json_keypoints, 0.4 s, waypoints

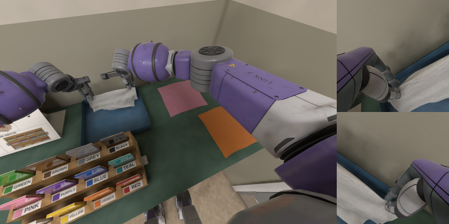R 643 67 123, 1 0 -100, 99 15 1, 0, tips 15 36 123, 22 49 125, 4 47 125, -12 47 122. L 616 256 125, 1 0 -100, -99 -15 -1, 0, tips 14 -37 126, 21 -53 126, 4 -51 126, -12 -47 122. Base. Head -15 55. Camera 141 -19 540, 56 -15 -82, -26 -97 0
{"right": {"points": [641.3, 67.3, 243.2, 633.2, 65.6, 123.1, 653.0, 68.5, 123.4], "thumb": [15.2, 36.4, 123.3], "index": [22.0, 48.6, 125.1], "middle": [3.7, 46.8, 124.6], "ring": [-12.5, 47.2, 121.7]}, "left": {"points": [615.0, 256.0, 244.6, 605.9, 254.1, 124.6, 625.6, 257.2, 124.7], "thumb": [14.3, -37.4, 125.5], "index": [21.4, -53.0, 126.3], "middle": [4.0, -51.4, 126.1], "ring": [-12.5, -47.3, 121.8]}, "base": [0.0, 0.0, 0.000], "head": [-0.262, 0.958]}

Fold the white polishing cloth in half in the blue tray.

{"right": {"points": [649.4, 78.8, 230.2, 641.6, 77.1, 110.1, 661.4, 80.0, 110.4], "thumb": [16.5, 47.8, 119.4], "index": [19.6, 40.1, 120.9], "middle": [4.4, 44.0, 123.4], "ring": [-12.4, 47.7, 121.7]}, "left": {"points": [623.5, 267.8, 231.2, 614.5, 266.1, 111.1, 634.2, 269.2, 111.3], "thumb": [16.4, -57.3, 118.6], "index": [20.2, -41.8, 122.1], "middle": [4.8, -44.5, 123.1], "ring": [-12.8, -47.4, 121.9]}, "head": [-0.260, 0.958]}
